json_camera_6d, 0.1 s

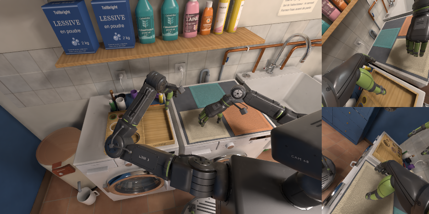R 279 89 845, 4 70 72, -99 15 -9, 81, tips 15 1 125, 21 95 126, 4 98 125, -12 96 122, -28 99 105. L 53 -31 792, 5 70 71, -46 65 -60, 92, tips 15 5 125, 21 -101 126, 4 -103 125, -12 -102 122, -28 -101 104. Base. Camera 788, -5 -70 -72
{"right": {"position": [0.279, 0.089, 0.845], "rotation": [0.167, 0.702, -0.692, -0.985, 0.147, -0.088], "gripper": 0.081, "thumb": [0.015, 0.001, 0.125], "index": [0.021, 0.095, 0.126], "middle": [0.004, 0.098, 0.125], "ring": [-0.012, 0.096, 0.122], "little": [-0.028, 0.099, 0.105]}, "left": {"position": [0.053, -0.031, 0.792], "rotation": [0.884, 0.301, -0.357, -0.464, 0.650, -0.602], "gripper": 0.092, "thumb": [0.015, 0.005, 0.125], "index": [0.021, -0.101, 0.126], "middle": [0.004, -0.103, 0.125], "ring": [-0.012, -0.102, 0.122], "little": [-0.028, -0.101, 0.104]}, "base": [0.000, 0.000, 0.000]}

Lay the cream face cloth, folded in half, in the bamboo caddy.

{"right": {"position": [0.280, 0.093, 0.849], "rotation": [0.167, 0.702, -0.692, -0.985, 0.147, -0.089], "gripper": 0.078, "thumb": [0.015, 0.002, 0.125], "index": [0.021, 0.093, 0.125], "middle": [0.004, 0.093, 0.125], "ring": [-0.012, 0.091, 0.122], "little": [-0.028, 0.094, 0.107]}, "left": {"position": [0.086, -0.042, 0.812], "rotation": [0.834, 0.363, -0.416, -0.550, 0.615, -0.566], "gripper": 0.083, "thumb": [0.015, 0.002, 0.125], "index": [0.021, -0.099, 0.126], "middle": [0.004, -0.099, 0.125], "ring": [-0.012, -0.100, 0.122], "little": [-0.028, -0.100, 0.105]}, "base": [0.000, 0.000, 0.000]}
